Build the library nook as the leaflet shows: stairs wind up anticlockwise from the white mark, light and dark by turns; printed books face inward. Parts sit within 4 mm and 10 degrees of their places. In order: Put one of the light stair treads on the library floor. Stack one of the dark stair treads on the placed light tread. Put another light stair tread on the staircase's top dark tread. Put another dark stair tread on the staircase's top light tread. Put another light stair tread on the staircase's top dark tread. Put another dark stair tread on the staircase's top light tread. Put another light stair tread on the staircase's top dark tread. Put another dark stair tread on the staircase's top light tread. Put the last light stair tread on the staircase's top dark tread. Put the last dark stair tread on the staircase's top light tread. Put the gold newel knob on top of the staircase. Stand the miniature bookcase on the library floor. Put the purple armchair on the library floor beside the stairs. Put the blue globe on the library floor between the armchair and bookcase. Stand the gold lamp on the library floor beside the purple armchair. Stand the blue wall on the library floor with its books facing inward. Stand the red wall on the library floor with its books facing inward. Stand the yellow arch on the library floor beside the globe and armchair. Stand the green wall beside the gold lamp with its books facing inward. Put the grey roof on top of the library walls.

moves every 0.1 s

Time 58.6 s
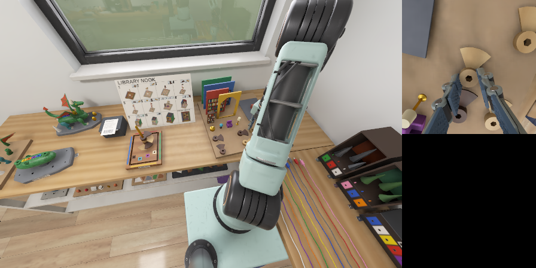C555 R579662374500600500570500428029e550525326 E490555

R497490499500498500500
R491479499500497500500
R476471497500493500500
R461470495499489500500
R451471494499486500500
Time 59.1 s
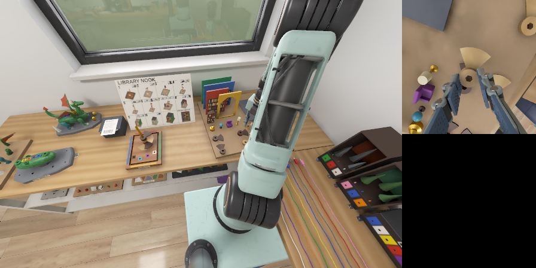C555 R567650372501600500578500438029e543517318 E490555

R449475493499485500500
R449478493499483500500
R448479493500482501500
R449481493500481501500
R450483493499481501500
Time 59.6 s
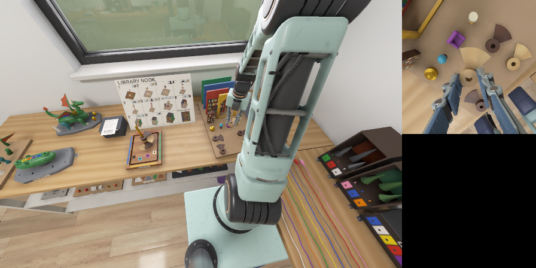C555 R539638368501600500594499467029e532507306 E490555

R449484494499480501500
R450484494499479500500
R450484493500479500500
R450485493500479501500
R450486493500479501500
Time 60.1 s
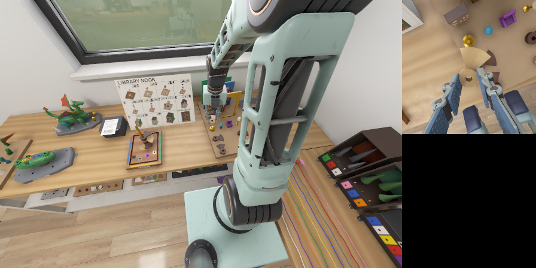C555 R512629364501600500600499506029e525504298 E490555

R450487494499479501500
R451487494499479500500
R451488494500478500500
R450488493500478501500
R450489494500479501500
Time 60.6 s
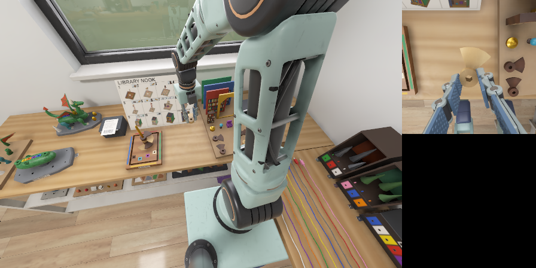C555 R485623361501600500589499545029e519504296 E490555

R449489494499479501500
R448489493499479500500
R448490493500480500500
R446491493501481501500
R446493493500481501500
